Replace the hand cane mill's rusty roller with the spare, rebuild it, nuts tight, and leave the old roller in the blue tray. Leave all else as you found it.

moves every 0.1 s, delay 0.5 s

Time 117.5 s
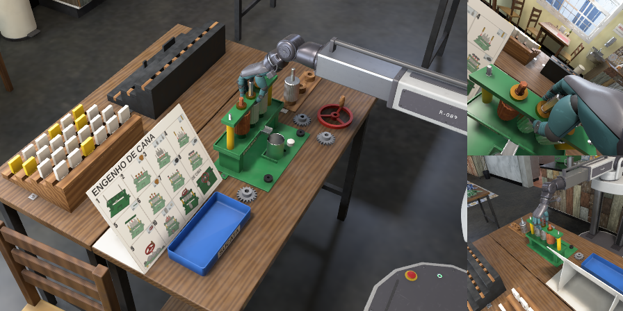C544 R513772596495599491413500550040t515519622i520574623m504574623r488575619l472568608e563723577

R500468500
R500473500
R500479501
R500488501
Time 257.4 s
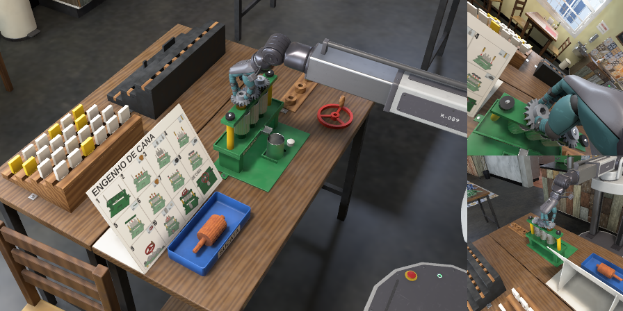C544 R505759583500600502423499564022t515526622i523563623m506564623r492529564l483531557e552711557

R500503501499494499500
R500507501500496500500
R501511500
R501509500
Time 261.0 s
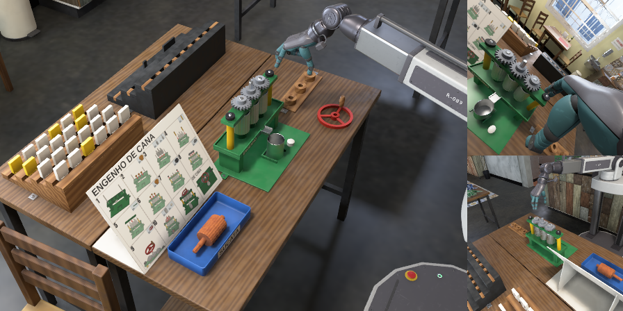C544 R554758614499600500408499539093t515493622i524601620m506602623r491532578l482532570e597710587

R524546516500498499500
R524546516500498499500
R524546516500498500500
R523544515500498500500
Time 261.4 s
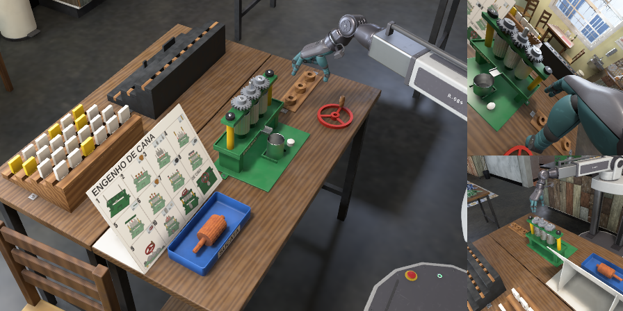C544 R567777622499600500406499535093t515493622i524601620m506602623r491532578l482532570e609724595

R523543515
R521540514501499499500
R517532511500498500500
R511522508500499500500
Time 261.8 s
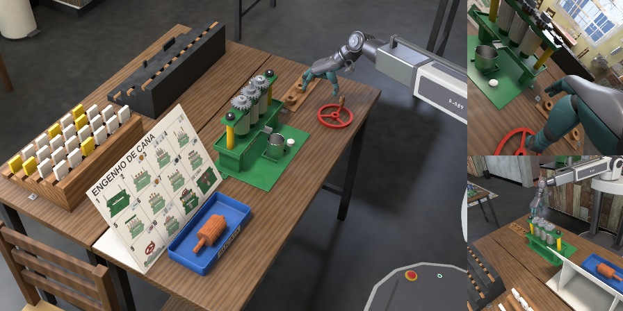C544 R577795628500600500405500532093t515493622i524601620m506602623r491532578l482532570e618741602

R505511504
hold
hold
hold
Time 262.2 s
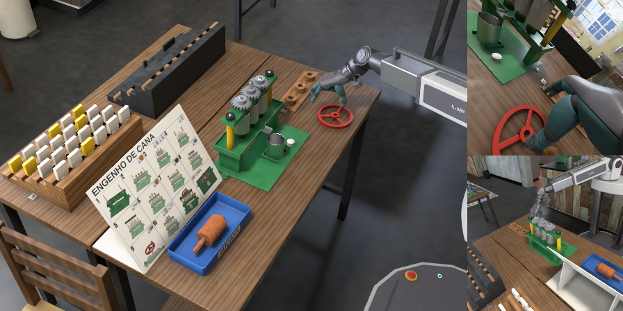C544 R587813634499600500404499529093t515493622i524601620m506602623r491532578l482532570e625756608

R500500500
hold
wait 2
R499507500500499500500
R498514500500498500500
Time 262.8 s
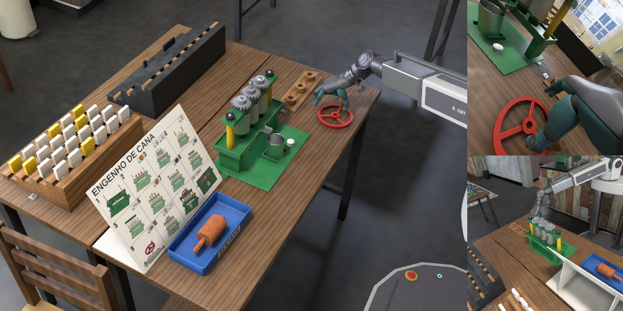C544 R588815635500600500405500530093t515493622i524601620m506602623r491532578l482532570e626758609

R499517500
R499517500
R499515500
R500512500
R500506500
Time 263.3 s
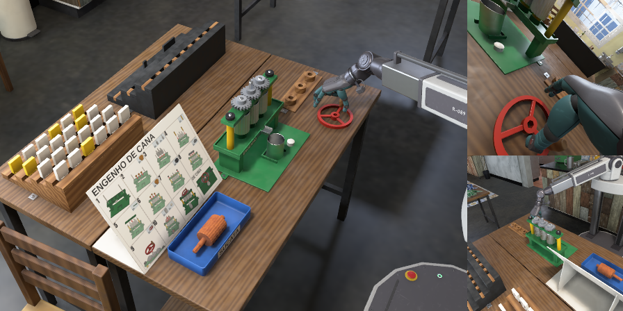C544 R587819635500600500404500528093t515493622i524601620m506602623r491532578l482532570e626761609

hold
hold
hold
Rt500502500i500499501m500499500
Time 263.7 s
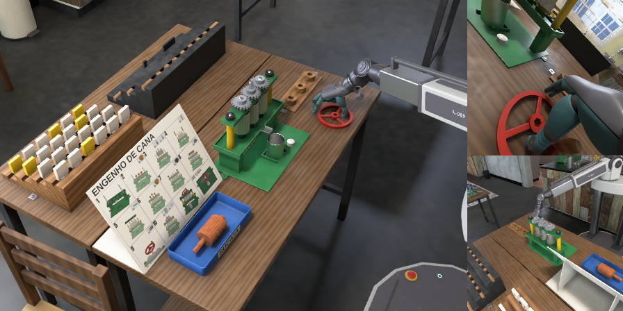C544 R587824635500600500404500528093t515493622i524601620m506602623r491532578l482532570e626766609

Rt500505500i500496501m500496500
Rt500505500
Rt500505500i500496501m500496500
Rt500505500i500499501m500496500
Rt500505500m500496500
Rt500505500i500498501m500496500
Rt500499500i500496501m500496500
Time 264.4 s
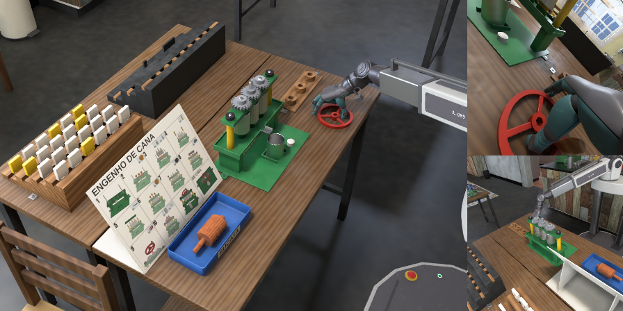C544 R587824634500600500404500528087t515497622i524598621m506600623r491532578l482532570e626766609

Ri500496501m500496500
Rt500499500i500499500m500501500
Rt500514500i500495501m500495500r500499498l501500499
Rt501527498i499489501m500488499r500499496l501499496
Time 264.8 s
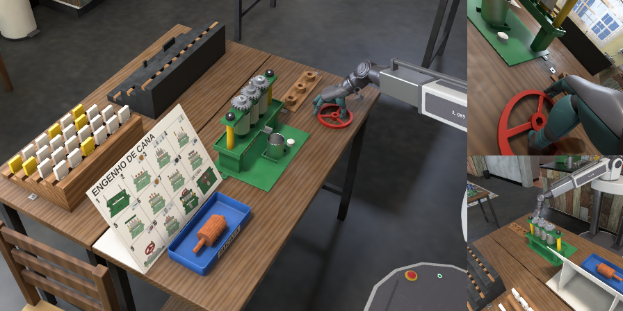C544 R587824634500600500404500528078t515502622i524596621m506594623r491532578l482532570e626766609

Rt502536495i499483502m500482498l502499496
Rr500499496l502499496
Rt502536494i499480502m499480498r500499496l502500496
Rr500499496l501499496
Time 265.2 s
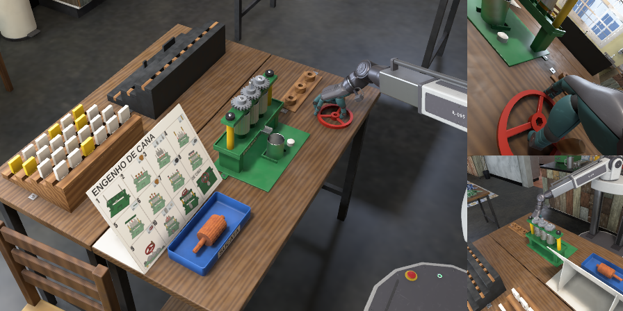C544 R587824634500600500404500528076t515502622i524593622m506593623r491532578l482532570e626766609

Rr500499496l501499496
R500500500t503537493i499482501m500482497r500499496l500499496
R499494500
R499488500r500499496l500500498
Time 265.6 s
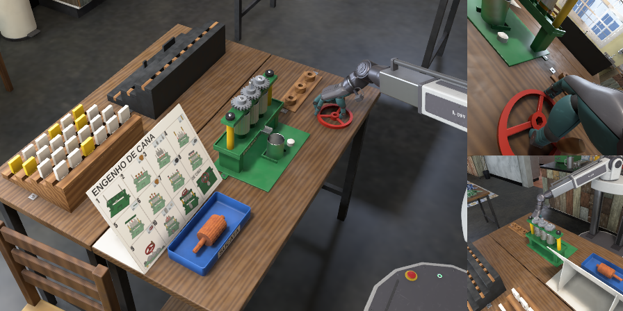C544 R587824635500600500404500528072t515504622i524592622m506591623r492530574l483531565e626766609

R500485500
R500485500r500500496l501501498
R499490500500500499500
Rr500500496l500501499
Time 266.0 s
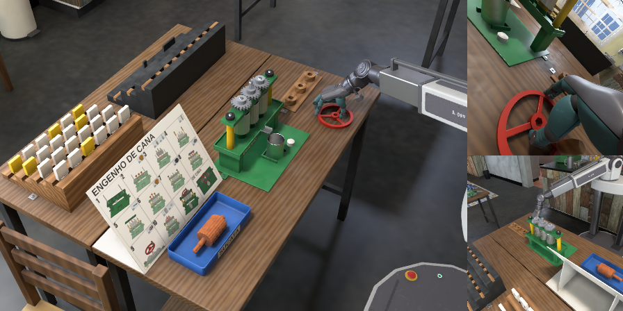C544 R587824634500600500404500528072t515503622i524591623m506590623r492529570l484530560e626766609

hold
hold
hold
R494489498
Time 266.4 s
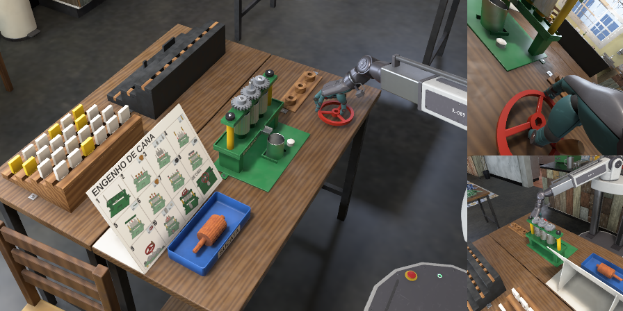C544 R587818634500600500404500528072t515504623i524591623m506590623r492529567l484530558e626761609

R488477495
R482466492
R477458490
R474454488
R474453488
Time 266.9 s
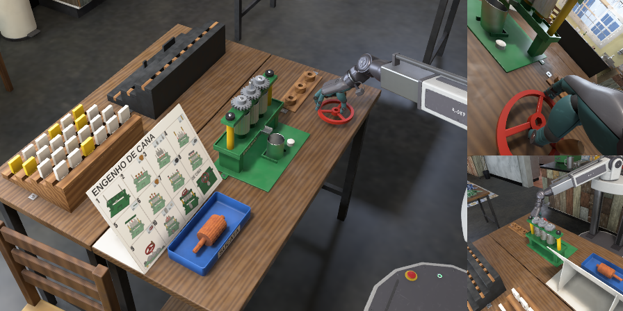C544 R586816634500600500404500528072t515503623i524591623m506590623r492529565l483531556e625760609

R474453488
R474453488
R474453488
R474453489
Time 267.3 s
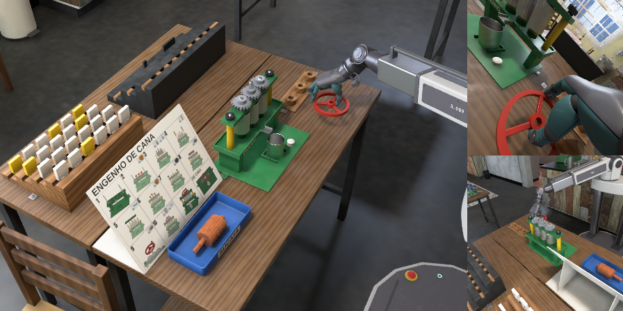C544 R577799630500600500404500528072t515504623i524591623m506590623r492529565l483531556e617745605

R472453488
R471455487
R466461485
R461467483
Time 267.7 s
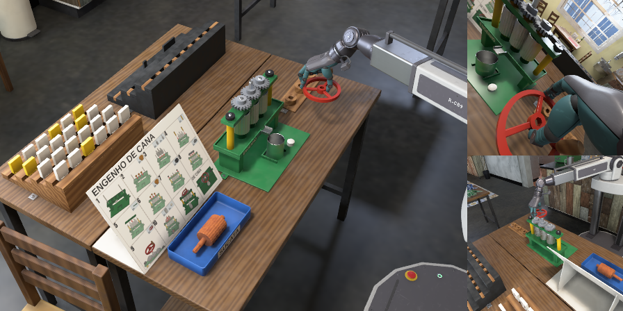C544 R567781625500600500404500528072t516503623i524591623m506590623r492529565l483531556e608727600

R457473481
R456478480
R460482482
R467486485
